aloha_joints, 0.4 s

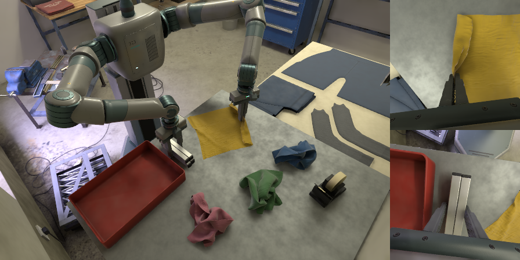R joints 103 40 -115 114 -88 71 -109, 550 -201 18, 0 0 -100, -1 100 0, 47. L joints 108 26 -125 94 -73 63 38, 638 154 25, -1 -1 -100, -36 -93 1, 3. Torso joints 659. Base. Camera 1134 -585 887, -51 45 -73, 70 71 -5
[1.890, 0.451, -2.183, 1.646, -1.282, 1.093, 0.662, 0.03, 1.790, 0.701, -2.000, 1.988, -1.534, 1.241, -1.905, 0.37, 0.659, 0.000, 0.000, 0.000]

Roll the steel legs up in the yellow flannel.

[1.891, 0.465, -2.188, 1.640, -1.285, 1.102, 0.642, 0.01, 1.790, 0.701, -2.000, 1.988, -1.535, 1.242, -1.905, 0.37, 0.659, 0.000, 0.000, 0.000]
